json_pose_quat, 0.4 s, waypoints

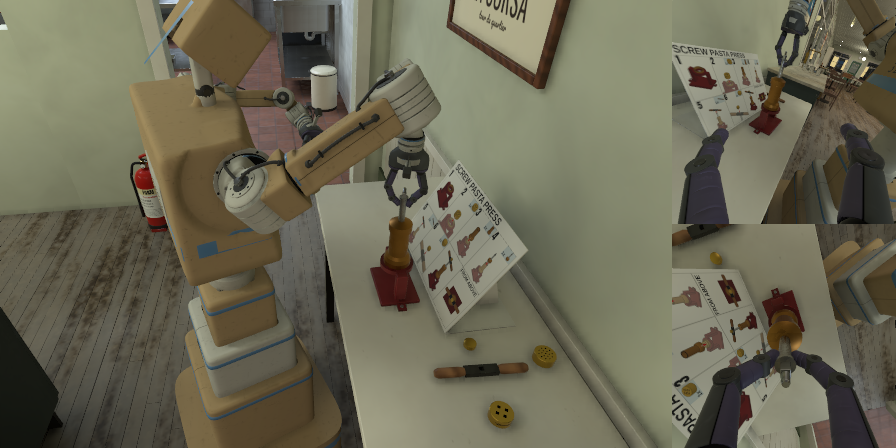R 415 -184 292, 0 0 -100, -75 66 0, 9, tips 0 -12 146, 0 14 146. L 386 180 256, -2 -98 -18, -94 -4 33, 126, tips 0 75 146, 0 -74 147. Base. Camera -142 -888 886, 37 71 -60, 89 -46 0
{"right": {"position": [0.415, -0.184, 0.292], "rotation": [0.001, -0.411, 0.912, 0.001], "gripper": 0.009, "thumb": [0.000, -0.012, 0.146], "index": [0.000, 0.014, 0.146]}, "left": {"position": [0.386, 0.180, 0.256], "rotation": [0.527, 0.623, -0.448, 0.366], "gripper": 0.126, "thumb": [0.000, 0.075, 0.146], "index": [0.000, -0.074, 0.147]}, "base": [0.000, 0.000, 0.000]}

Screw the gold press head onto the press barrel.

{"right": {"position": [0.414, -0.183, 0.291], "rotation": [0.001, -0.005, 1.000, -0.002], "gripper": 0.000, "thumb": [0.000, 0.011, 0.134], "index": [0.000, -0.018, 0.127]}}
